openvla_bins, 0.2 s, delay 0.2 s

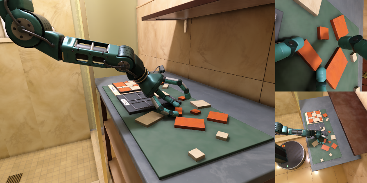R 142 44 577, 80 59 -4, 2 -10 -99, 62, tips 0 -39 153, 34 19 152, -34 20 153. Base. Camera 271, -5 -95 -31

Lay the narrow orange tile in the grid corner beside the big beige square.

128 128 128 128 128 128 60 128 130 125 122 124 125 134 125 124 128 128 128
